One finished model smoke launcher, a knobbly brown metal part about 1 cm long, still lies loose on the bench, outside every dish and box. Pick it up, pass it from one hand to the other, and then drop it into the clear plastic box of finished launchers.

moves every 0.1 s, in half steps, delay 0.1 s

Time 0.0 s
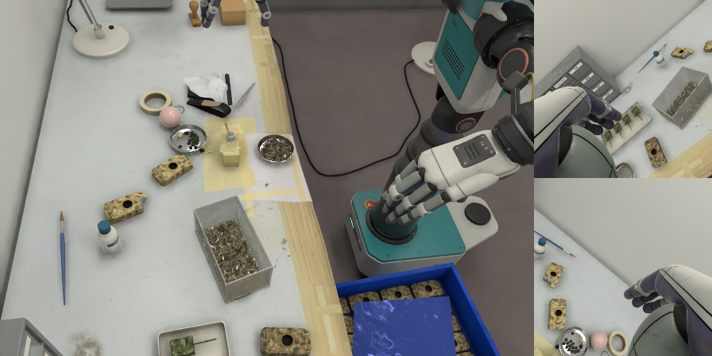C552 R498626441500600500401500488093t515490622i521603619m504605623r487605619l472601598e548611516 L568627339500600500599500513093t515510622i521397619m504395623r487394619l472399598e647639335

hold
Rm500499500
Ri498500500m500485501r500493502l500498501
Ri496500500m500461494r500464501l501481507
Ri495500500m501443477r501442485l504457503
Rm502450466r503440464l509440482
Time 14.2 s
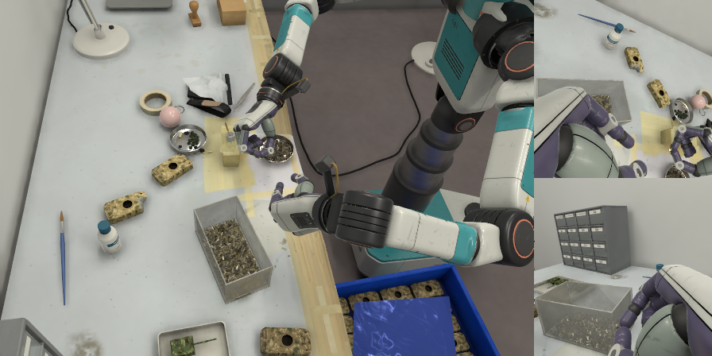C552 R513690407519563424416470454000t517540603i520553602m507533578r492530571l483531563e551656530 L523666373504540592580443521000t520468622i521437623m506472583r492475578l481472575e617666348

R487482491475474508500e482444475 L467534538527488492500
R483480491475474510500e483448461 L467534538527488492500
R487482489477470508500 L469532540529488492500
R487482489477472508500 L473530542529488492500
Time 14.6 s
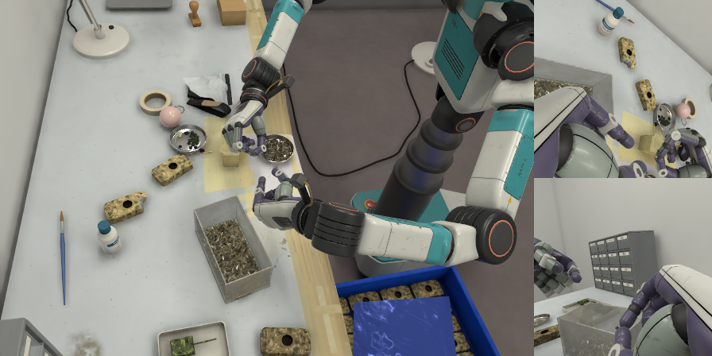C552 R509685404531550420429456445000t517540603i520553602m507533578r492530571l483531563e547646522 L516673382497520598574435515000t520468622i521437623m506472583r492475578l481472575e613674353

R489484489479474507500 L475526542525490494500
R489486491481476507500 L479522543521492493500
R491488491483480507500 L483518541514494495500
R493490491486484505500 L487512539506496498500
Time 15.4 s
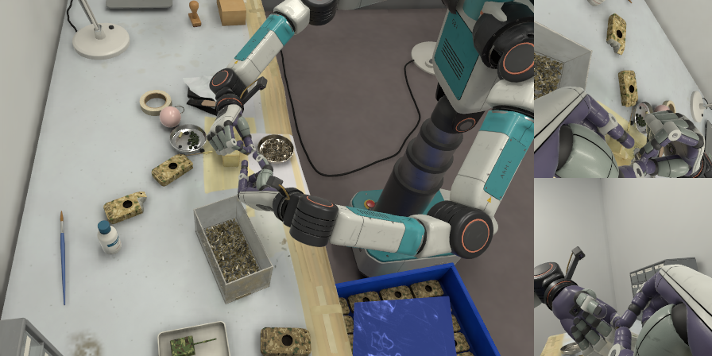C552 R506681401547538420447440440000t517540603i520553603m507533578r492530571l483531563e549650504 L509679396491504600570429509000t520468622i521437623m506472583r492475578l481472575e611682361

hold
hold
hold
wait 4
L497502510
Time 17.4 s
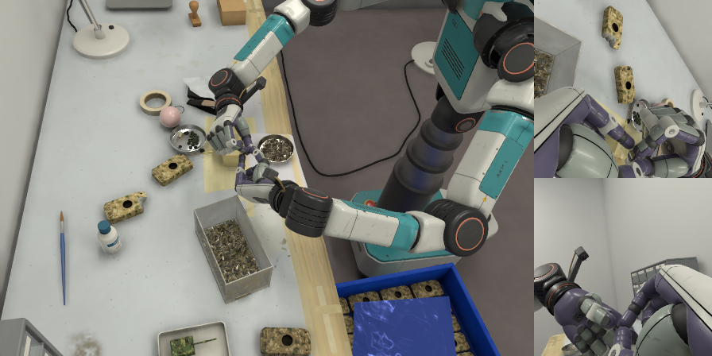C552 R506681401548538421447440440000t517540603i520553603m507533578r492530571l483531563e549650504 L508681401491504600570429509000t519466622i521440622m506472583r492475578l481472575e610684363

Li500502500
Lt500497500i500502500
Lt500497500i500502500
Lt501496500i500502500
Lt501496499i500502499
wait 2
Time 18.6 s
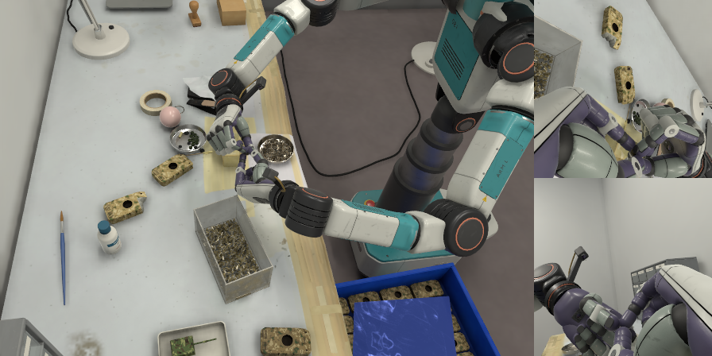C552 R506681401548538421447440440000t517540603i520553603m507533578r492530571l483531563e549650504 L508681401491504600570429509000t521463623i521441622m506471583r492475578l481472575e610684363

hold
Rr500500499
Rt500501500i500499500l500500501
Rt500499500i500501500r500500499l500500499
Rr500500499l501500500
Rt500499500i500501500r499500500l501500500
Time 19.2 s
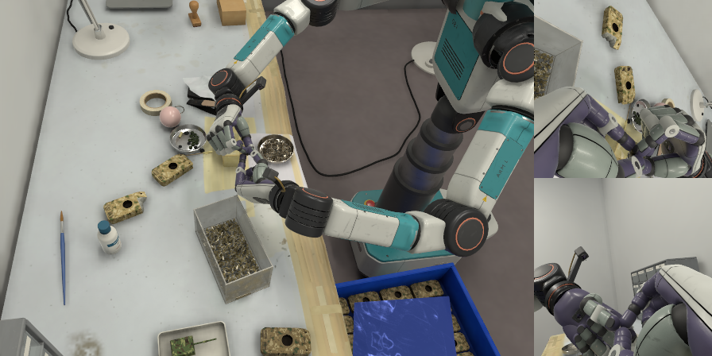C552 R506681401548538421447440440000t517539604i520554603m507533578r492530570l482531562e549650504 L508681401491504600570429509000t521462623i521441622m506471583r492475578l481472575e610684363

Rt500498500i500501500r500500501 Lt501497499
Rt500496500i499503501r500499500
Rt500492501i499509502m500501502r500500501l500500502
Rt500494500i498510502m500501504r500501503l500500504 Li500501500
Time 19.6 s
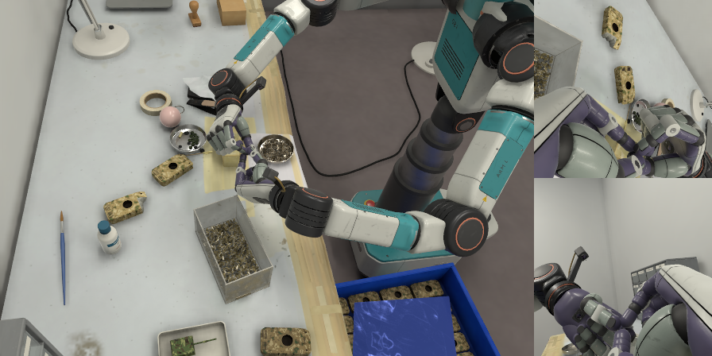C552 R506681401548538421447440440000t517535604i519558604m507534579r492529572l483531563e549650504 L508681401491504600570429509000t521461622i521442622m506471583r492475578l481472575e610684363

Rt500497500i499508501m500501505r500501503l500500504
Rt500501500i499502500m500501505r500501503l500500504 Li500502500
Ri500499500r500501503l500501502
Ri500498500m499501503l500501502 Li500502500
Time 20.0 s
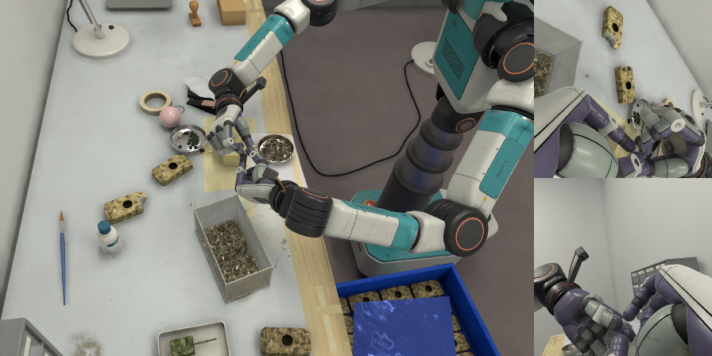C552 R507681401548538421447440440002t517533604i518564605m507535584r492531576l482531567e549650504 L508681401491504600570429509000t522460622i521443622m506471583r492475578l481472575e610684363

Rl500501502 Li500502500
Rm500501502r500500501l500501503
R500498500 Li500502499
R492494503500508504500 L503498490
R482488505501516508500 L504496476i500501500
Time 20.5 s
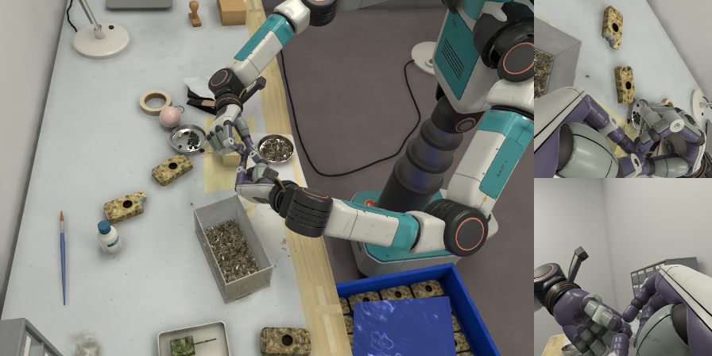C552 R506681401547538420447440440001t517533604i518563605m507536587r492531578l482532570e549650504 L508681401491504600570429509000t522460622i521446621m506471583r492475578l481472575e610684363

R476488504503522512500 L507490460
R474490498505526514500 L510486447
R470494496507528513500 L515478435
R470496494509530513500 L519470429
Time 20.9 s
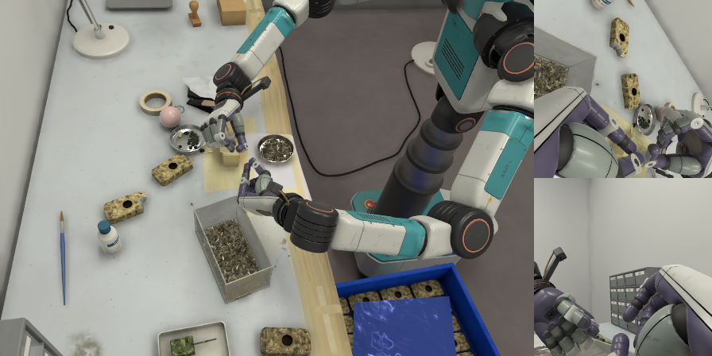C552 R499679401526545415442436449001t517533604i518563605m507536587r492531578l482532570e548648512 L510678389491504600570429509000t522460622i521446621m506471583r492475578l481472575e611680359

R470498494513530513500 L523464425
R470498494515532513500 L525462428
R472498494517532511500 L522464439
R472502496521530510500 L519470455
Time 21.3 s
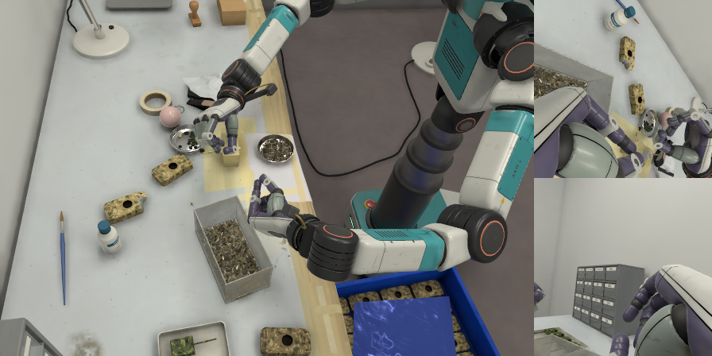C552 R491679400502556417437436456001t517533604i518563605m507536587r492531578l482532570e549652516 L515670374491504600570429509000t522460622i521446621m506471583r492475578l481472575e613674354

R474504498524528506500 L514476471
R478508498526526504500 L509484481
R480508503530524504500 L505492490
R484510503532522500500
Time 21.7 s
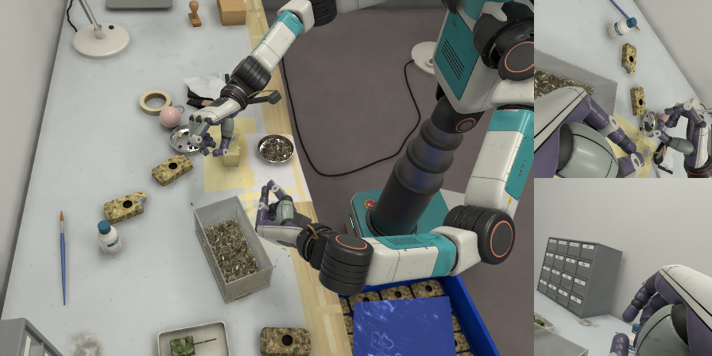C552 R485681400484571431431442457001t517533604i518563605m507536587r492531578l482532570e551658514 L517667369491504600570429509000t522460622i521446621m506471583r492475578l481472575e613672352

R488510503532518498500 L500498500
R492510501534514496500
R496512504537510493500
R502512504535506490500
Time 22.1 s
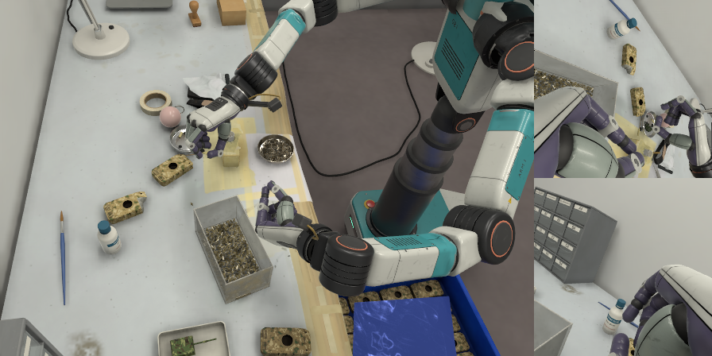C552 R483685401480586453424456451001t517533604i518563605m507536587r492531578l482532570e549652509 L517667369491504600570429509000t522460622i521446621m506471583r492475578l481472575e613672352

R504514504535504490500
R508512505535500490500
R510510505533498488500
R512510505529496486500
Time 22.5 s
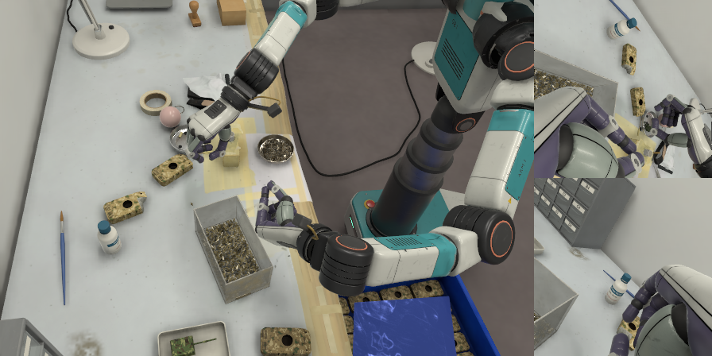C552 R485688403487596477421476443001t517533604i518563605m507536587r492531578l482532570e549643502 L517667369491504600570429509000t522460622i521446621m506471583r492475578l481472575e613672352

R512508505527494488500
R512506505525492488500
R512506503523490488500
R512504503519490489500
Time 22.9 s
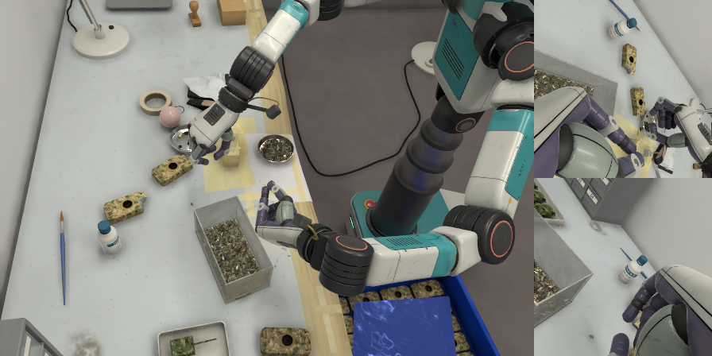C552 R488691405497600495423495436001t517533604i518563605m507536587r492531578l482532570e550640494 L517667369491504600570429509000t522460622i521446621m506471583r492475578l481472575e613672352

hold
R502500500
R500500500502500500500
hold
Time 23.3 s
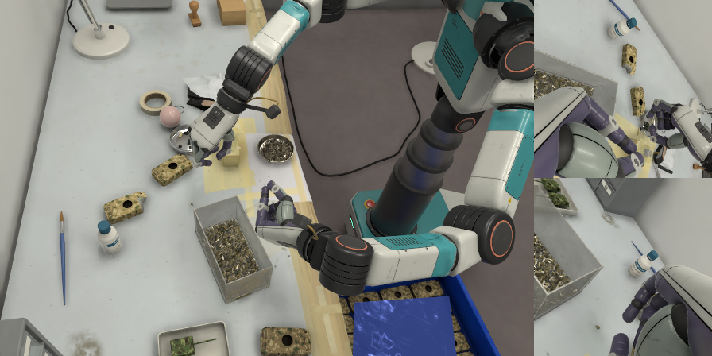C552 R489691405500600500425500434001t517533604i518563605m507536587r492531578l482532570e551639491 L517667369491504600570429509000t522460622i521446621m506471583r492475578l481472575e613672352

hold
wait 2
L502498500
Re496502504 Le500506496
R500496502e491504507 Le498510494
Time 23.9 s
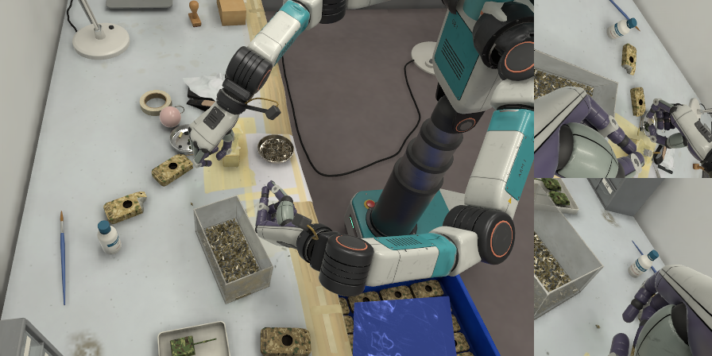C552 R488691405500600500425500434001t517533604i518563605m507536587r492531578l482532570e551639491 L517666369491504600570429509000t522460622i521446621m506471583r492475578l481472575e613672352

Re491508507 L500498500e496514494
Re492510505 L500494500e494514496
Re492512505 Le494518494
R502496500e489512507 Le494520494
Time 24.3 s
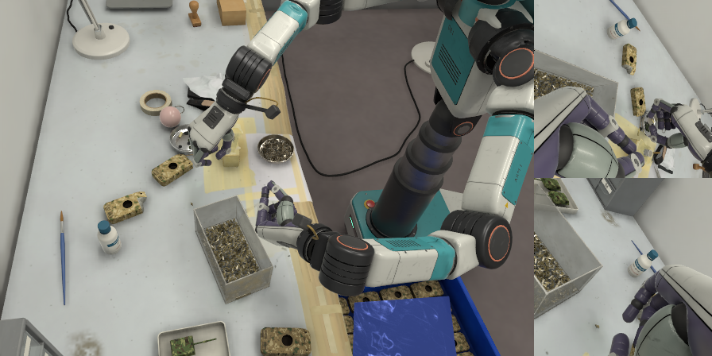C552 R488691405500600500425500434001t517533604i518563605m507536587r492531578l482532570e549642493 L517666369491504600570429509000t522460622i521446621m506471583r492475578l481472575e613675350

Re489516507 Le494522494
Re487516507 Le493522491
Re487518507 Le493524491
Re488520505 Le491526491
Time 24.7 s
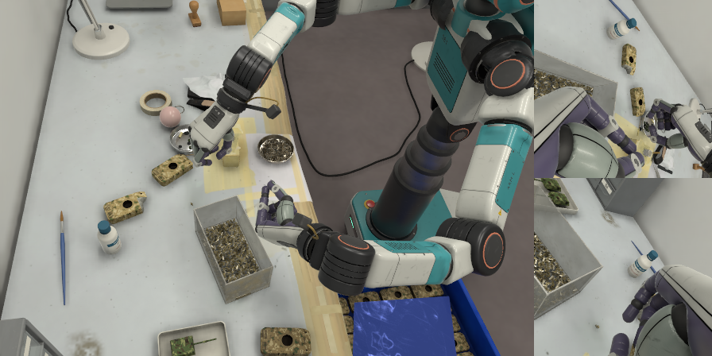C552 R488691405500600500425500434001t517533604i518563605m507536587r492531578l482532570e546645494 L517666369491504600570429509000t522460622i521446621m506471583r492475578l481472575e611680349

Re488520505 Le491526491
Re488518505 Le489526491
Re488520505 L502496500e489526491
Re488520505 Le489526491
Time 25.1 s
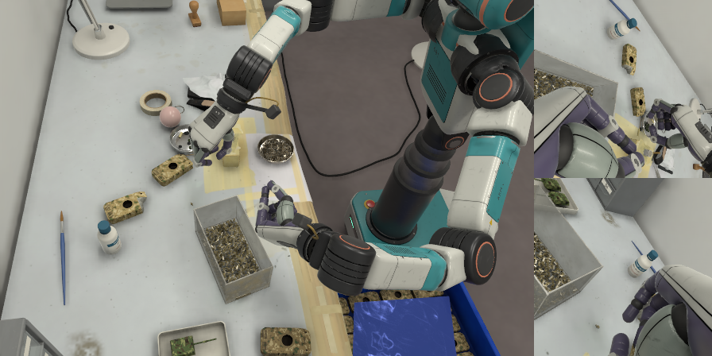C552 R489691405500600500425500434001t517533604i518563605m507536587r492531578l482532570e543650495 L517666369491504600570429509000t522460622i521446621m506471583r492475578l481472575e609686347

Re488520503 Le487526491
Re488522503 Le486526493
Re488522501 Le486526493
Re488520501 Le486526493
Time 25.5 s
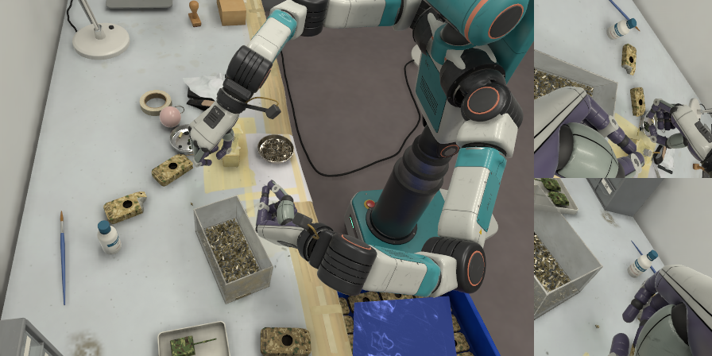C552 R488691405500600500425500434001t517533604i518563605m507536587r492531578l482532570e540654496 L517666369491504600570429509000t522460622i521446621m506471583r492475578l481472575e606692345

Re488520501 L500500500e484526493
Re488522501 Le484526493
Re488522501 Le482526493
Re488522499 Le482526493
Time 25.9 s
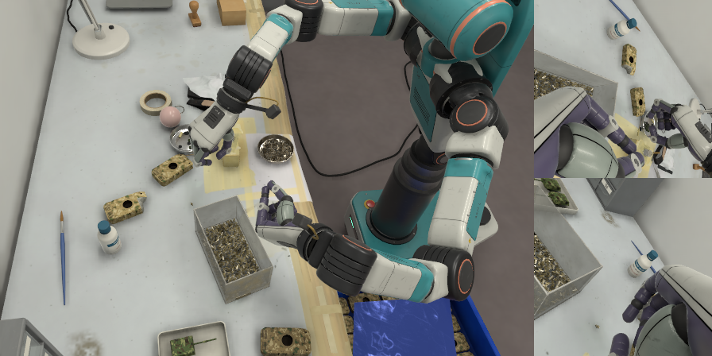C552 R488691405500600500425500434001t517533604i518563605m507536587r492531578l482532570e538659497 L517666369491504600570429509000t522460622i521446621m506471583r492475578l481472575e602697343

R500500500e488522499 Le482526495
Re490518499 Le484522495
Re492514499 L502500502e488518497
R502498500e494512500 Le490514497
